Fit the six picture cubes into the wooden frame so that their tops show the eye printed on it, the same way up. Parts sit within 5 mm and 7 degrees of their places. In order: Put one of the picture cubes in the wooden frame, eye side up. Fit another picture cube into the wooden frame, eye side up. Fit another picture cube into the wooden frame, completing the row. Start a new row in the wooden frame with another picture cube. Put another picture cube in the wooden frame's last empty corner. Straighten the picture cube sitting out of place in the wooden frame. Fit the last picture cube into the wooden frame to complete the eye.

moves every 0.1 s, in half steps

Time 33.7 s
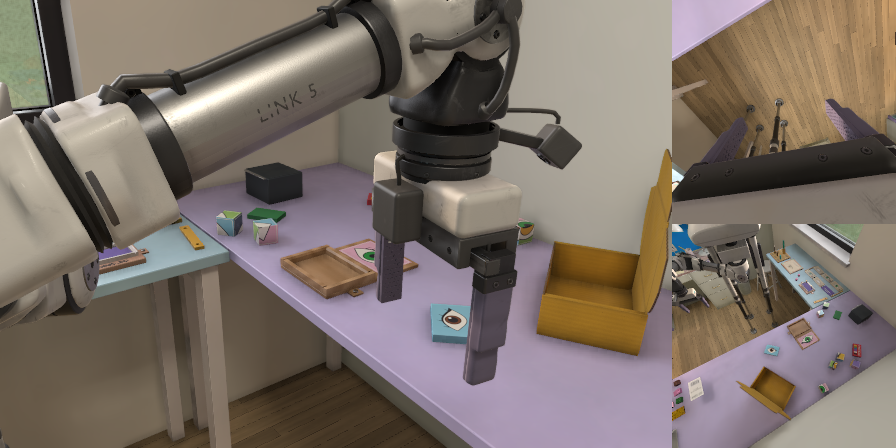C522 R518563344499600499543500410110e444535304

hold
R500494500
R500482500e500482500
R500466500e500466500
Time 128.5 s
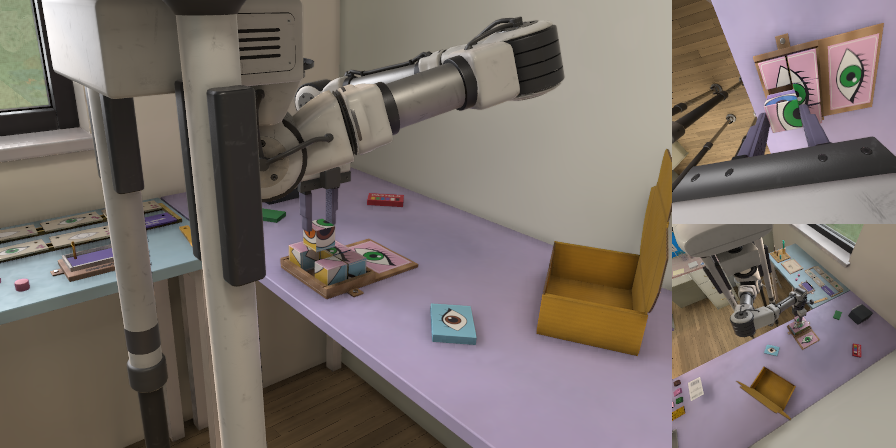C522 R494605499500600501580500560043e562523444

R490512500
hold
hold
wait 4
R502506500
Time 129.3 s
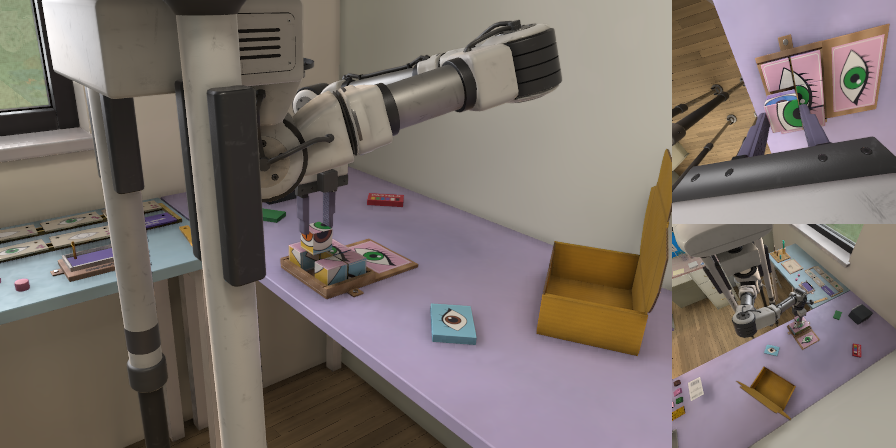C522 R493606499500600501580500560043e562524446

R502514500500502498500
R502524500
R500532500
R500536500
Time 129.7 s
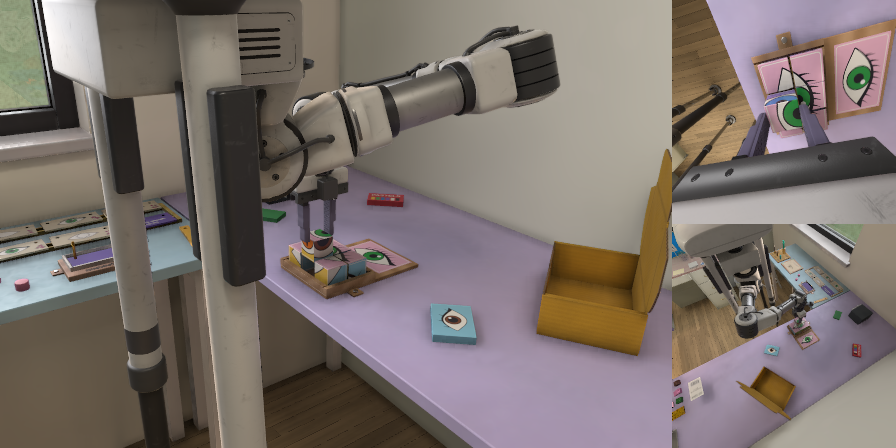C522 R493611499501600500581499559043e562526447

R502534502
R502528502
R500522500e498504509
R500516500e496502509
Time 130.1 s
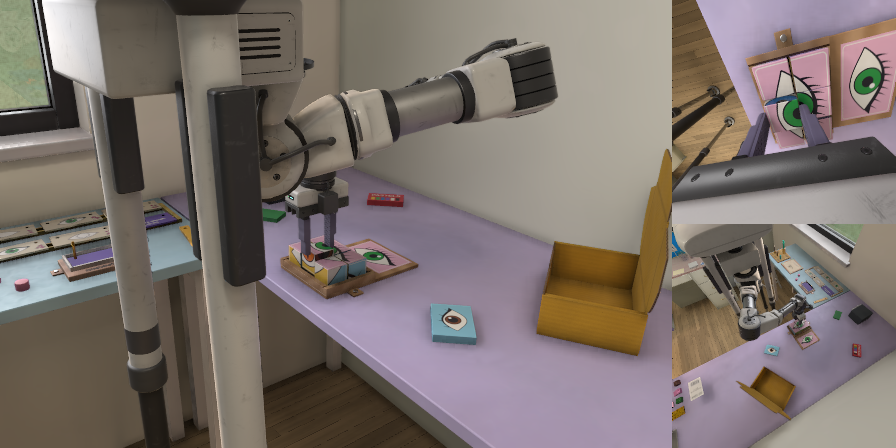C522 R493618499500600500581499559043e563529449

R500510500
hold
hold
hold
R500500500498500500513
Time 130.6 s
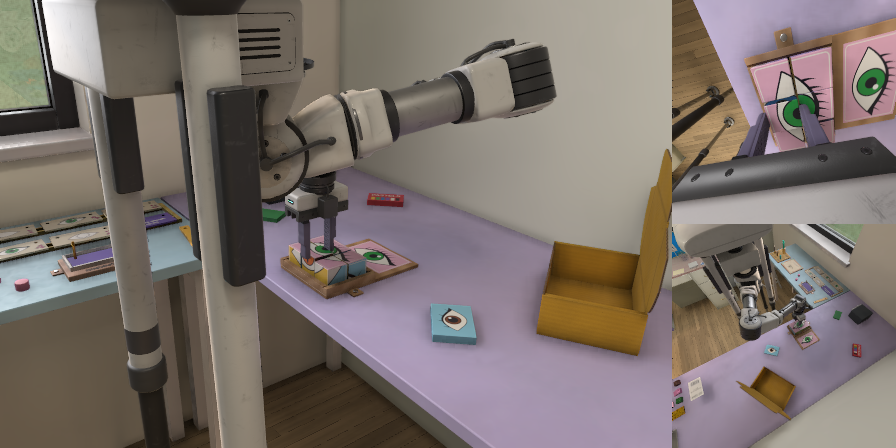C522 R493619499500600501581499559043e562530450

hold
hold
hold
hold
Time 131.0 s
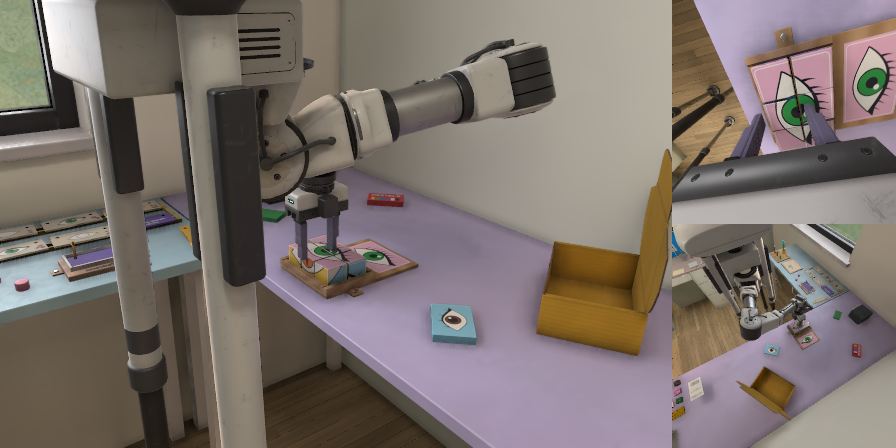C522 R493619499500600500581500559056e562530450

hold
R500492500500500500540
R500480500500500500540
R500456498500500500540
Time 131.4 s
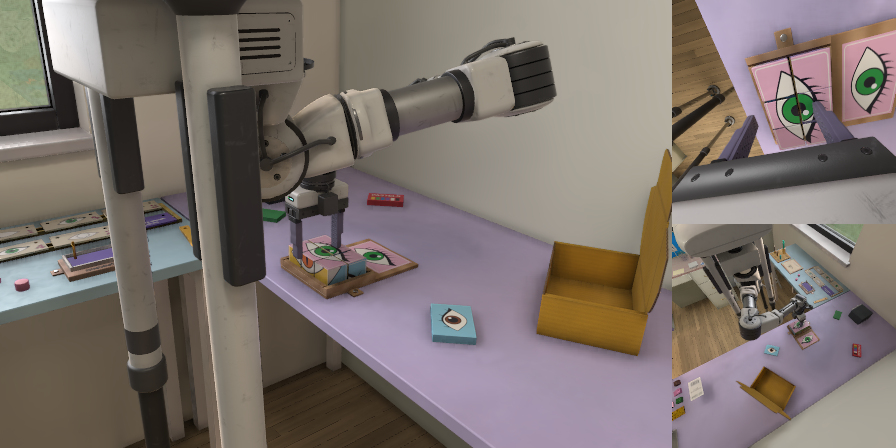C522 R493617499500600500581500559084e562529449

R499428496
R499412492e494450471
R498414488e494450469
R495430485e497468472
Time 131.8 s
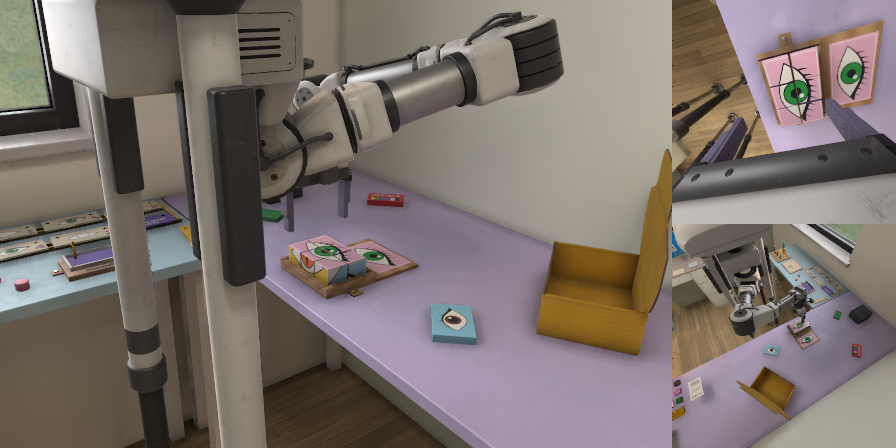C522 R493601497501600500581500559110e562520444

R495456483e502494479
R496480480e506514487
R499496482e510524490
R497502486e507522497
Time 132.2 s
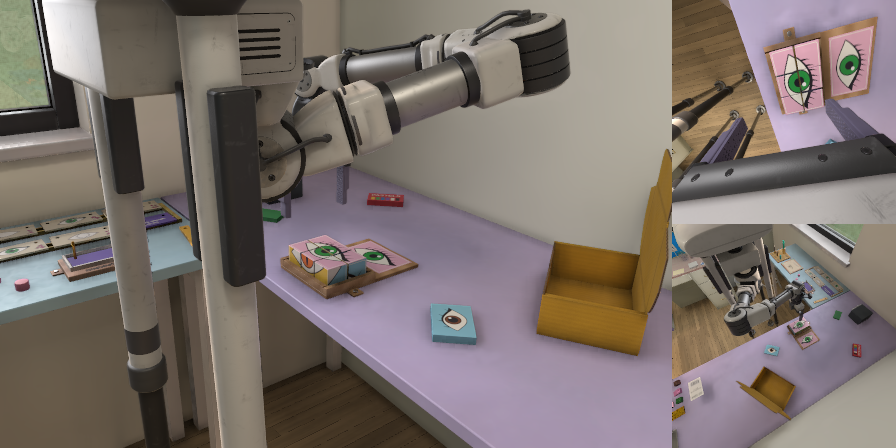C522 R492595494501600500581500559110e563521440

hold
hold
hold
hold
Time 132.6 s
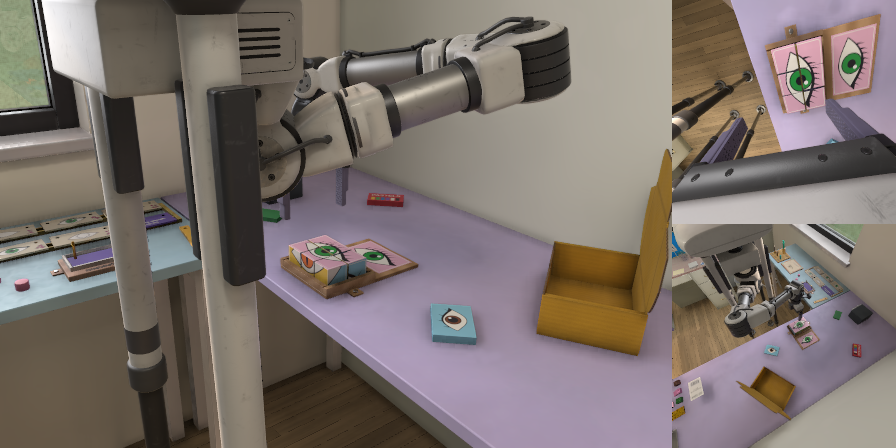C522 R492595493500600500581500559110e563522440

hold
hold
hold
hold
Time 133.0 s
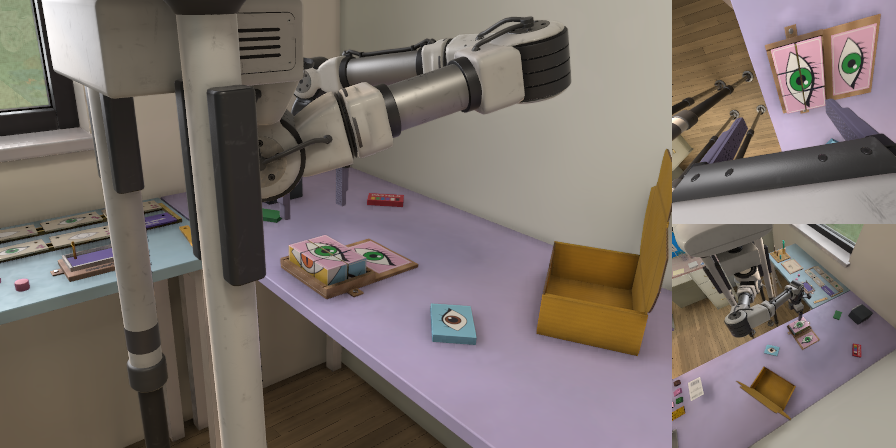C522 R492595493501600500581500559110e563522440

hold
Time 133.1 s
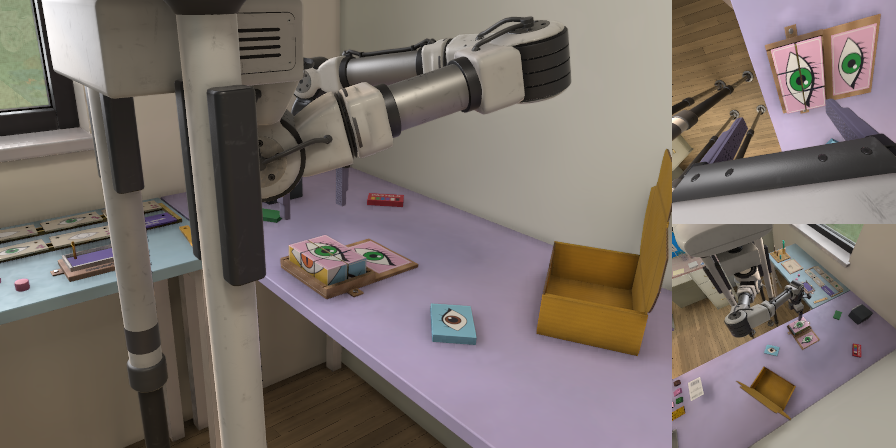C522 R492595493501600500581500559110e563522440

hold
hold
hold
hold
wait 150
done
